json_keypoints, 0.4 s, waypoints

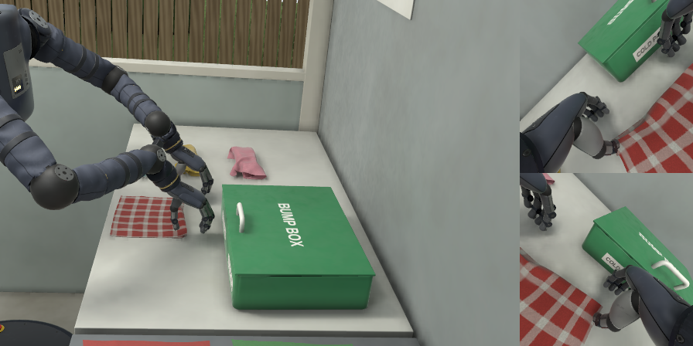R 562 -53 34, -1 0 -100, 97 22 -1, 52, tips 15 14 125, 21 80 125, 4 81 125, -12 78 122, -27 80 110. L 545 155 33, -1 0 -100, -100 5 1, 53, tips 15 -14 124, 21 -82 125, 4 -83 125, -12 -80 122, -27 -81 110. Base. Camera 684 -1540 832, 3 92 -39, 100 0 8
{"right": {"points": [562.9, -53.1, 153.5, 526.9, -60.7, 33.7, 597.1, -44.7, 33.3], "thumb": [15.5, 13.6, 124.6], "index": [20.6, 80.3, 125.3], "middle": [4.0, 81.0, 125.4], "ring": [-12.0, 78.3, 121.9], "little": [-27.2, 80.0, 109.5]}, "left": {"points": [545.2, 155.1, 153.0, 508.0, 157.1, 33.2, 581.1, 153.4, 32.8], "thumb": [15.3, -14.3, 124.4], "index": [20.8, -81.9, 125.5], "middle": [3.9, -83.2, 125.2], "ring": [-12.3, -79.9, 121.9], "little": [-27.1, -81.5, 109.5]}, "base": [0.0, 0.0, 0.000]}

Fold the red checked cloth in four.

{"right": {"points": [503.2, -61.1, 165.5, 467.2, -68.4, 45.8, 537.3, -53.0, 45.3], "thumb": [14.5, 13.6, 124.6], "index": [20.6, 80.0, 125.3], "middle": [4.0, 79.4, 125.3], "ring": [-12.0, 81.3, 121.9], "little": [-27.2, 83.0, 109.5]}, "left": {"points": [485.4, 153.5, 165.3, 448.8, 155.4, 45.6, 520.5, 151.7, 45.1], "thumb": [15.3, -13.7, 124.4], "index": [21.8, -80.4, 125.5], "middle": [3.9, -80.1, 125.2], "ring": [-12.3, -80.4, 122.0], "little": [-27.1, -83.1, 109.5]}}
